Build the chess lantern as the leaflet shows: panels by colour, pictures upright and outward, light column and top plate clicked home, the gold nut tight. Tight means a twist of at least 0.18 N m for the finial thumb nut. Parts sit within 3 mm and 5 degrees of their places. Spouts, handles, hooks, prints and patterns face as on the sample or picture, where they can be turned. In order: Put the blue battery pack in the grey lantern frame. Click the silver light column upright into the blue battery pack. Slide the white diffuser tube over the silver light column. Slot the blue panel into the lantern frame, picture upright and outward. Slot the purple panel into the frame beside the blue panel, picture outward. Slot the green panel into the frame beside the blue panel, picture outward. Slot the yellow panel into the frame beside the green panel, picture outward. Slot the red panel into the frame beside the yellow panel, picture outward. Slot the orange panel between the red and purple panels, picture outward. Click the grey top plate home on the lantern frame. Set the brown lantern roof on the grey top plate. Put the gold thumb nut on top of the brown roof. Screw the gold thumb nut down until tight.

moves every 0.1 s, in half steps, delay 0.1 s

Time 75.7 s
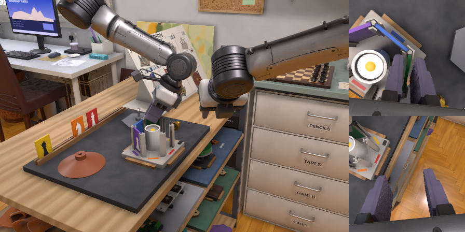C526 R521580420494574567600500509044e591509360 L478603459448586498495500600014e433525479

hold
L500490500
L500478500
L498460501
L493450498500498500530e483476522
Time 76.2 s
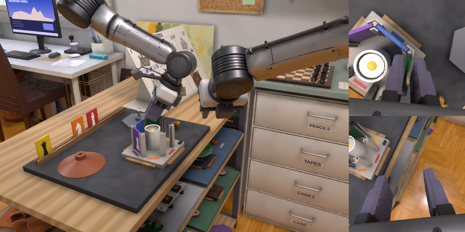C526 R521580420494574567600500509044e591509360 L478601459448586498495500600014e432524480

L477452494502490499500
L457466490502482499500
L434484480501474498500
L417498474501470498500
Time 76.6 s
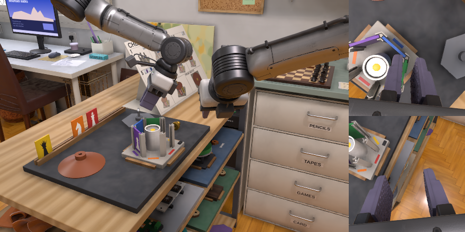C526 R521580420494574567600500509044e591509360 L474592458449586495489499599020e426520483

L409506473501464498500
L406510472501462498500
L404510472501462498500
L404510472501462496500
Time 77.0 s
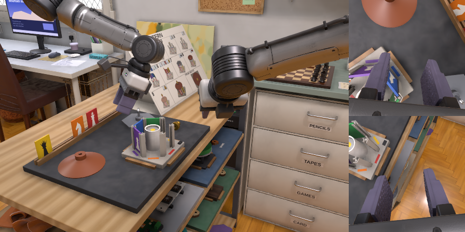C526 R521580420494574567600500509044e591509360 L455593452454587484465498594044e406519483

L404510472501462496500
L402510473501462498500
L404510472501462498500e412458484
L406510472503462497500
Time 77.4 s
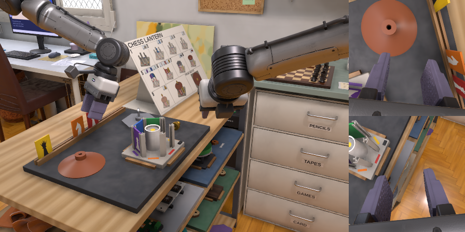C526 R521580420494574567600500509044e591509360 L435595447462589473440499580044e385514479

L407508473503462497500
L411508474501464498500
L420508478501468498500
L434506482501474498500
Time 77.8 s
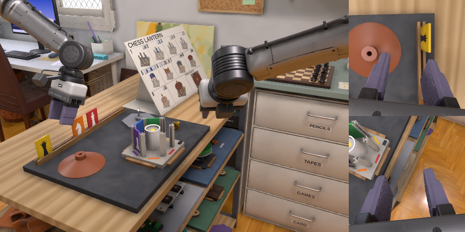C526 R521580420494574567600500509044e591509360 L416597441472590466421499561044e368504475

L450504486501480498500
L466504489499486498500
L482502495500492500500
L491502498
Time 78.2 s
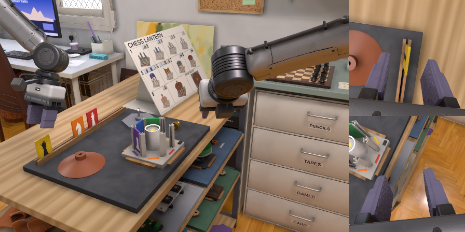C526 R521580420494574567600500509044e591509360 L405598438479590463412500548044e360497473

L498500499
hold
L500500500
hold
